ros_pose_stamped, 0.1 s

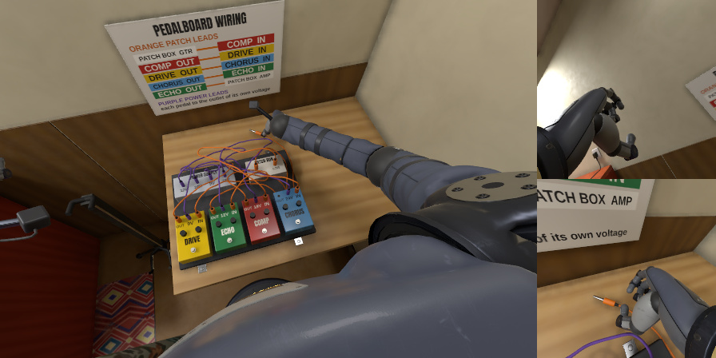R 662 -279 52, 35 29 -89, 63 -78 -1, 13, tips 17 27 106, 18 67 108, 6 44 74, -10 40 66, -21 39 60. L 521 286 438, 86 0 -50, -50 0 -86, 33, tips 15 -13 110, 15 -80 110, 7 -43 74, -10 -40 66, -21 -39 60. Base. Head -25 61. Camera 110 -28 739, 44 -21 -87, -42 -91 0
right_pose: {position: {x: 0.6618, y: -0.2786, z: 0.0516}, orientation: {x: -0.917, y: -0.323, z: -0.221, w: 0.081}}
right_gripper: {position: 0.0132}
right_thumb: {thumb_x: 0.0174, thumb_y: 0.0269, thumb_z: 0.1062}
right_index: {index_x: 0.0175, index_y: 0.0666, index_z: 0.1079}
right_middle: {middle_x: 0.0063, middle_y: 0.0436, middle_z: 0.0742}
right_ring: {ring_x: -0.0097, ring_y: 0.0404, ring_z: 0.0664}
right_little: {little_x: -0.0213, little_y: 0.0392, little_z: 0.0598}
left_pose: {position: {x: 0.5207, y: 0.2857, z: 0.4384}, orientation: {x: -0.613, y: 0.613, z: -0.353, w: 0.353}}
left_gripper: {position: 0.0334}
left_thumb: {thumb_x: 0.0149, thumb_y: -0.0132, thumb_z: 0.1097}
left_index: {index_x: 0.0152, index_y: -0.0801, index_z: 0.1104}
left_middle: {middle_x: 0.0066, middle_y: -0.0431, middle_z: 0.0740}
left_ring: {ring_x: -0.0099, ring_y: -0.0403, ring_z: 0.0662}
left_little: {little_x: -0.0215, little_y: -0.0389, little_z: 0.0597}
base: {forward: 0.0000, left: 0.0000, turn_left: 0.000}
head: {pan: -0.437, tilt: 1.057}

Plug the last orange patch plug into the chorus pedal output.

right_pose: {position: {x: 0.6620, y: -0.2785, z: 0.0502}, orientation: {x: -0.916, y: -0.323, z: -0.222, w: 0.080}}
right_gripper: {position: 0.0134}
right_thumb: {thumb_x: 0.0176, thumb_y: 0.0270, thumb_z: 0.1066}
right_index: {index_x: 0.0174, index_y: 0.0668, index_z: 0.1082}
right_middle: {middle_x: 0.0063, middle_y: 0.0439, middle_z: 0.0744}
right_ring: {ring_x: -0.0106, ring_y: 0.0404, ring_z: 0.0664}
right_little: {little_x: -0.0209, little_y: 0.0385, little_z: 0.0593}
left_pose: {position: {x: 0.5205, y: 0.2854, z: 0.4385}, orientation: {x: -0.613, y: 0.613, z: -0.353, w: 0.353}}
left_gripper: {position: 0.0340}
left_thumb: {thumb_x: 0.0150, thumb_y: -0.0133, thumb_z: 0.1098}
left_index: {index_x: 0.0147, index_y: -0.0807, index_z: 0.1102}
left_middle: {middle_x: 0.0066, middle_y: -0.0431, middle_z: 0.0741}
left_ring: {ring_x: -0.0100, ring_y: -0.0402, ring_z: 0.0657}
left_little: {little_x: -0.0214, little_y: -0.0391, little_z: 0.0598}
